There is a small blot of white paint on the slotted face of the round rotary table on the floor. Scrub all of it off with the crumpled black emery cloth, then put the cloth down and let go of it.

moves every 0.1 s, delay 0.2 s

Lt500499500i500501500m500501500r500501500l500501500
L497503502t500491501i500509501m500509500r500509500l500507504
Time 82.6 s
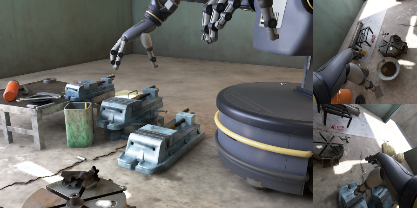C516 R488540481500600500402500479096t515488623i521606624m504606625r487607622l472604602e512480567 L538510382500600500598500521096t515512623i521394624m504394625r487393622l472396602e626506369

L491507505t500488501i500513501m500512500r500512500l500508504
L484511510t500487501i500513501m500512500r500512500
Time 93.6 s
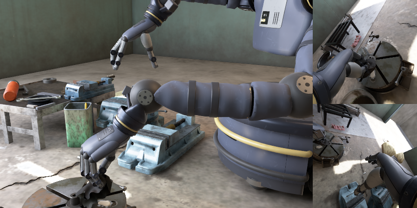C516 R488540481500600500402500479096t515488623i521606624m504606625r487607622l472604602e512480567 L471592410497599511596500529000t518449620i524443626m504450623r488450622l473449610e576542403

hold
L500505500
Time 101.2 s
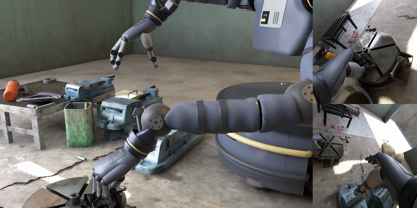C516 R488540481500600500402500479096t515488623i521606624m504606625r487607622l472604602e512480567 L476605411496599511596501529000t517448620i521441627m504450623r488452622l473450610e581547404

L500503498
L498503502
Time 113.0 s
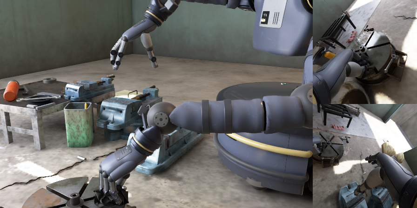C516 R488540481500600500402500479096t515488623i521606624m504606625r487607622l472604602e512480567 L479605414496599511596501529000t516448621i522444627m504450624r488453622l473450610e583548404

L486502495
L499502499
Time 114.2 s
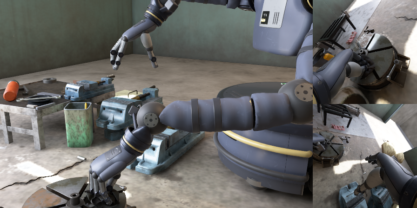C516 R488540481500600500402500479096t515488623i521606624m504606625r487607622l472604602e512480567 L473605414497599511596500529000t516447621i522444627m504450624r488453622l473450610e577546407

L498472501499500500500t503477486i497524489m501506497
L492472507498503500500t502485492i497520492m501504498
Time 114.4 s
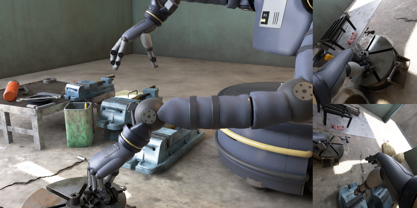C516 R488540481500600500402500479096t515488623i521606624m504606625r487607622l472604602e512480567 L473601414497599511596500529000t516447621i522444627m504450624r488453622l473450610e577545405

L486476515496506499500t501492496i498516494m500502499
L480486521495509498500t501493496
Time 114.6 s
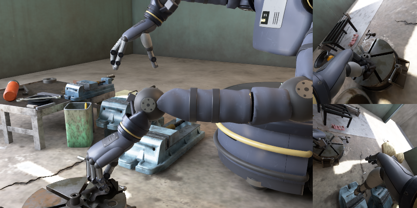C516 R488540481500600500402500479096t515488623i521606624m504606625r487607622l472604602e512480567 L471594415497600509596501527000t516448621i521443627m504450624r488453622l473450610e576544405

L477494523494510498500i499517494
L481498519495508499500
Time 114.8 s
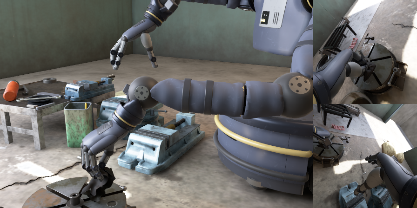C516 R488540481500600500402500479096t515488623i521606624m504606625r487607622l472604602e512480567 L467591420499600506598500521000t516448621i523443627m504451624r488453622l473450610e571542407

L488499513496505500500
L494500506
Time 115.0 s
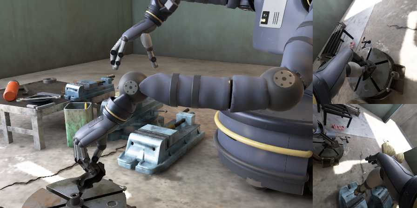C516 R488540481500600500402500479096t515488623i521606624m504606625r487607622l472604602e512480567 L463590424500600502599500514000t516449621i522444627m504451623r488453622l473450610e566540411

hold
hold
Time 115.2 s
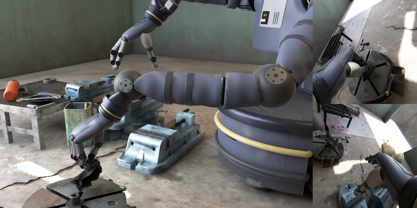C516 R488540481500600500402500479096t515488623i521606624m504606625r487607622l472604602e512480567 L461591426500600500599500513000t516449621i521443627m504451623r488453622l473450610e564539413

hold
hold
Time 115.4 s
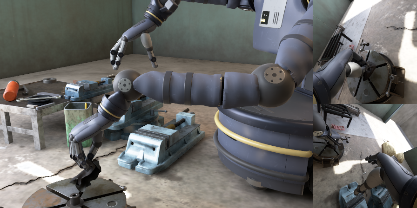C516 R488540481500600500402500479096t515488623i521606624m504606625r487607622l472604602e512480567 L461590426500600500599500513000t516449621i521443627m504451623r488453622l473450610e564539413

L500500500500501500500
hold
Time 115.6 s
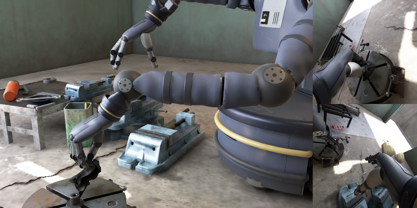C516 R488540481500600500402500479096t515488623i521606624m504606625r487607622l472604602e512480567 L461591426500600500599500513000t516449621i521443627m504451623r488453622l473450610e564539413

hold
hold
